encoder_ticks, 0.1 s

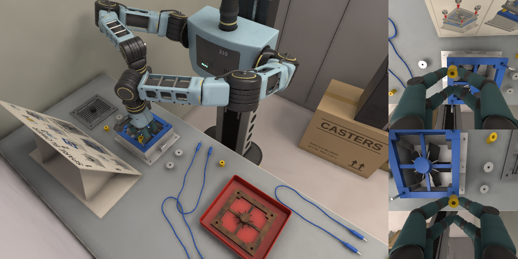R joints 113 49 -95 122 -71 92 -18, 375 -144 119, 0 0 -100, 1 -100 0, 12, tips 19 -13 130, 19 15 131, -19 6 128, -19 -5 128. L joints 112 5 -103 71 -66 88 -27, 496 -24 118, 0 0 -100, 1 -100 0, 12, tips 18 13 130, 19 -16 131, -19 -5 127, -19 7 127. Torso joints 606. Base. Camera 786 460 806, -47 -41 -78, -63 78 -3
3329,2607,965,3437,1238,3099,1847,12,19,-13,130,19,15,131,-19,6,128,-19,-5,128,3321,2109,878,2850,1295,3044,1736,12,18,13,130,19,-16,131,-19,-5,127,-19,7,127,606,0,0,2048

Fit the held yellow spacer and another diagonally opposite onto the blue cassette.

3309,2612,950,3450,1210,3078,1851,0,19,-2,126,19,-3,123,-19,-4,123,-19,4,123,3305,2113,867,2865,1283,3023,1742,0,18,1,125,19,4,122,-19,4,123,-19,-3,123,606,0,0,2048
